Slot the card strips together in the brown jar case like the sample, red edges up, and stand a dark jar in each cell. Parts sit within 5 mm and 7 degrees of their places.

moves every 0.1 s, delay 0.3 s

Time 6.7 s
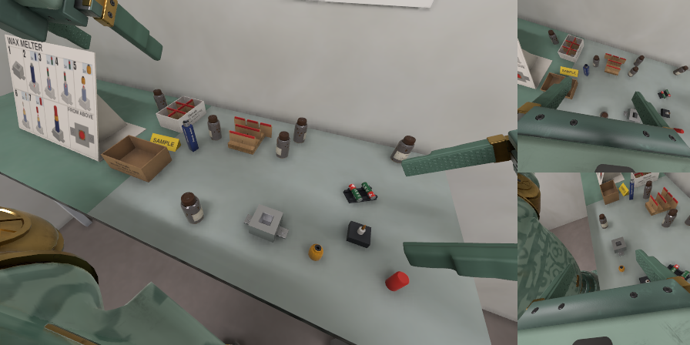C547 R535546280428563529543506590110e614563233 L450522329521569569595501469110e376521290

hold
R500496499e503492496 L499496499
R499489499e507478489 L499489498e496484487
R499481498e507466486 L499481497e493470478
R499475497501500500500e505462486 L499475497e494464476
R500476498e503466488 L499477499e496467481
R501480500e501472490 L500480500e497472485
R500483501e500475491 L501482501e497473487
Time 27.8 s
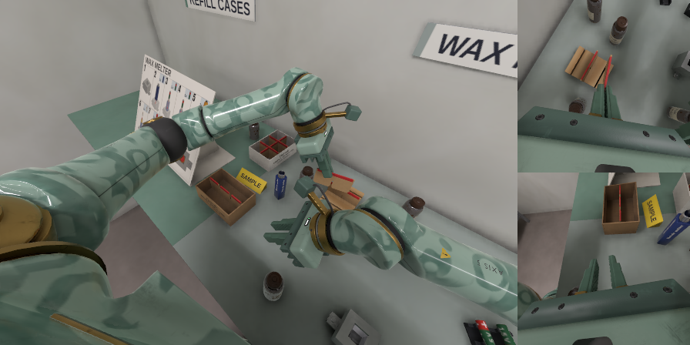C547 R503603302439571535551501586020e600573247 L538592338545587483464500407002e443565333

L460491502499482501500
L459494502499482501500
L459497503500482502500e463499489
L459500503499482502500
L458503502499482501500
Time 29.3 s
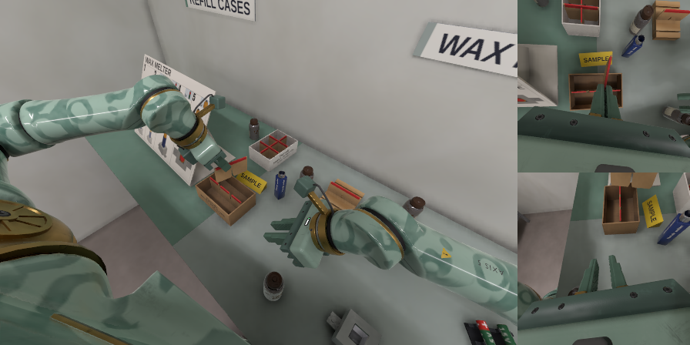C547 R503603301439571535551501586020e600573248 L473595342535590527562499421002e384544306

L493506500500496500500
L498501500500498500500
hold
hold
L503502502
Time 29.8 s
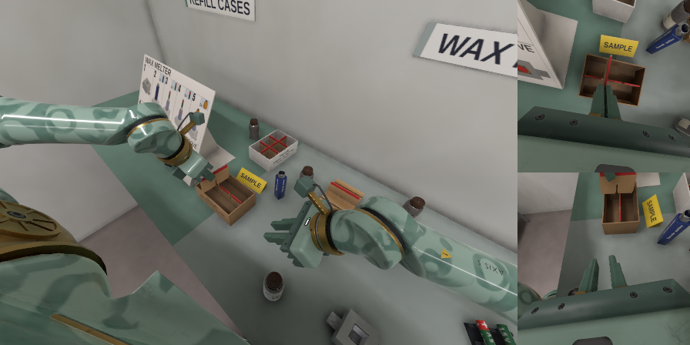C547 R503603301439571535551501586020e600573247 L465602342529590532574500432002e382538303

L506504504500499501500
L505506504
L503505502501500500500
L501505500502500499500
L500505499503500498500
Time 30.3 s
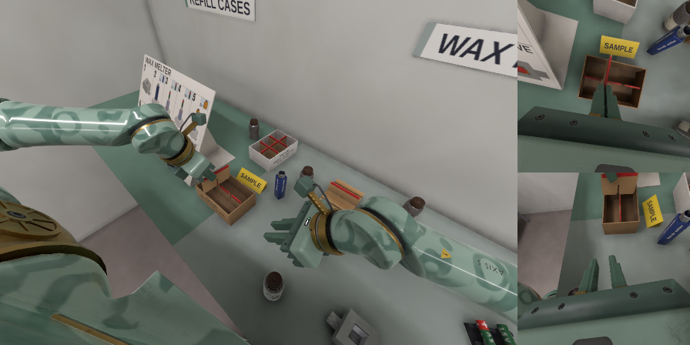C547 R503603301439571535551501586020e600573248 L467603343528591531574500433002e383543305

L499506499503500497500
L499508498503500497500
L499510498502500498500
L499512498501500498500
L499512499
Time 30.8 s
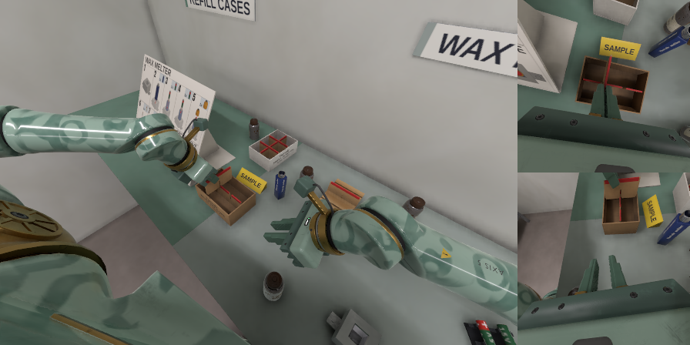C547 R503603301439571535551501586020e600573248 L467607344531588536575501433002e382542304

L499513499
L500514499
L500515499
L500513499
L500509499
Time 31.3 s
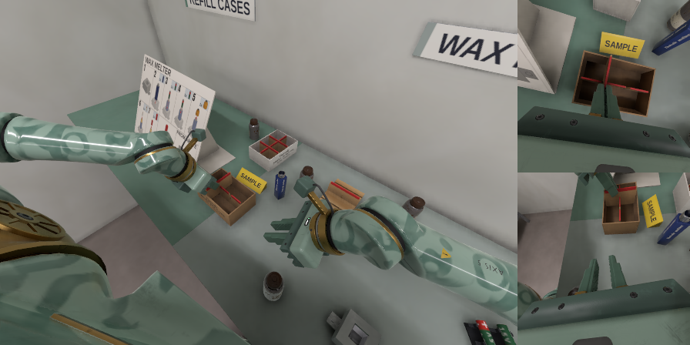C547 R503603301439571535551501586020e600573248 L467614343533587537575500433002e382544305

L500505499
hold
hold
hold
hold
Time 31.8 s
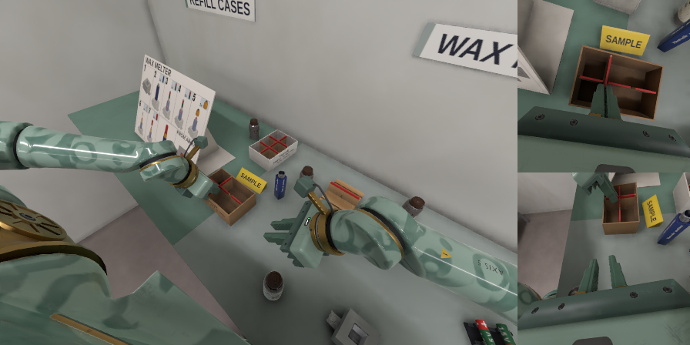C547 R503603302439571536551501586020e600573248 L467617344533587538575501433002e383546305

L500506499
L500508499
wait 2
L499504500499500500518
L499499500
L501487501500501500500
L502477500500502500500
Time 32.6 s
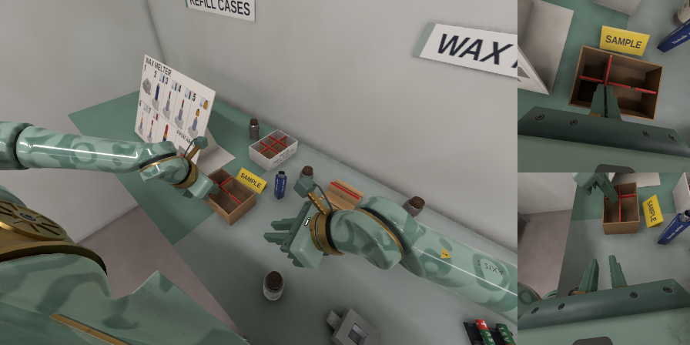C547 R503603302439571535551501586020e600573248 L466618343533587537575501433018e383546305

L507470500500507500500
L514467502500513500503
L522470503500517500500
L529474503500518500503
L533479503499518500500
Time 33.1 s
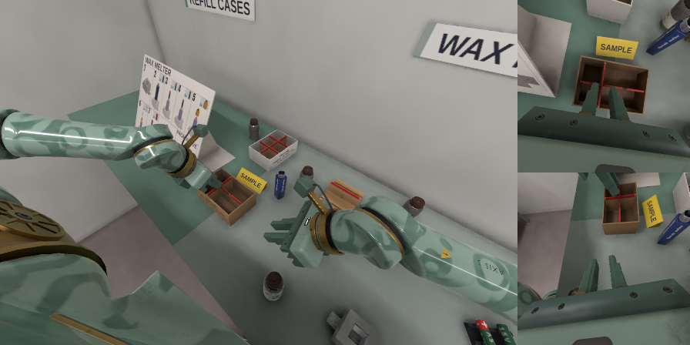C547 R503603301439571535551500586020e600573248 L470606344536587534567501426023e382542305

L536483504500519500504
L538488503500519499500
L538491503500518499503
L538494503500518500500
L539496503500519500500
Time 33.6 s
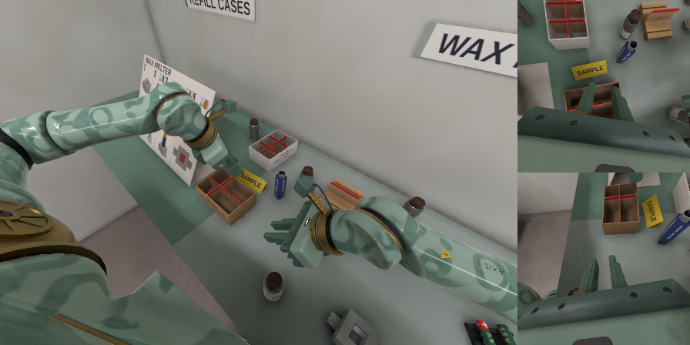C547 R503603301439571535551501586020e600573247 L488595345546587518537500407030e394559314

L539498503500519500500
L538499502501518500505
L538501501501518499500
L537503502500518499503
L537506502500518500500
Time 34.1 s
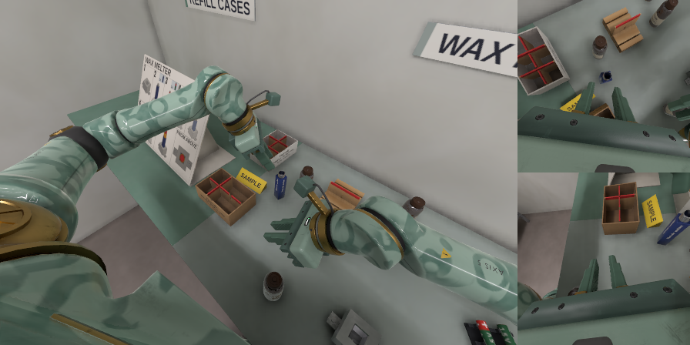C547 R503603301439571535551500586020e600573247 L509593347549587501502499400038e416566326

L537507501500518500503
L536509501500518499500
L535510501500518499500
L534513500501518500500
L533515500501517500500
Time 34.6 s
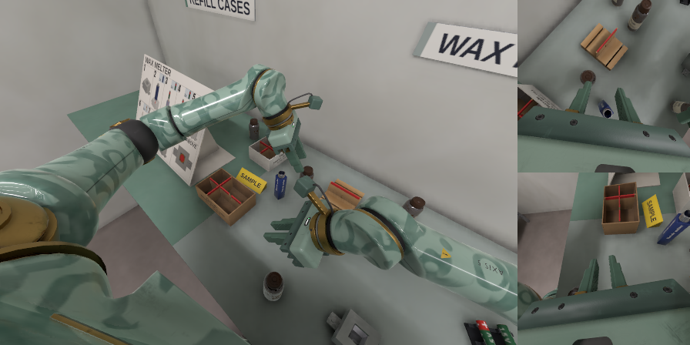C547 R503603301439571535551501586020e600573248 L530596348547587483468498405044e438566332

L530517499500517500500
L526517499500516500503
L520514499501512499500
L513510499501508499500
L505505500
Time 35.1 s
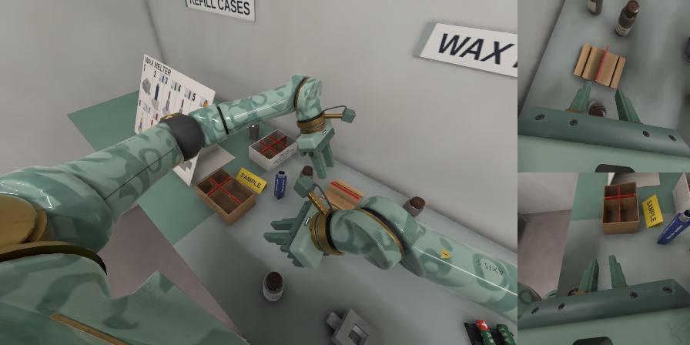C547 R503603301439571535551501586020e600573247 L547604348538586468438498421047e462563332

L501502500
hold
hold
L504504496500500500486
L509509492500500500475
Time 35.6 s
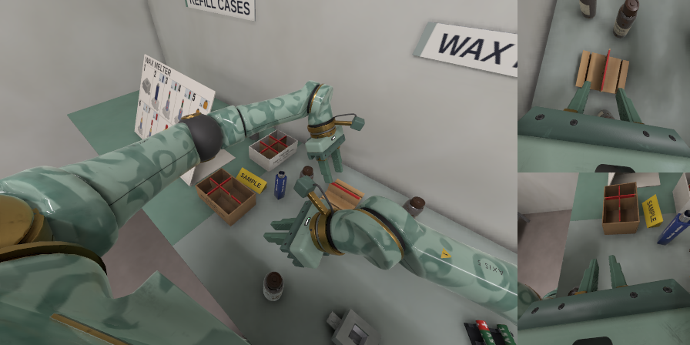C547 R503603301439571535551501586020e600573247 L551607348537586466433499426047e468563330

L511514490501499500500
L510516491
L506514493
L503510497
L501504499
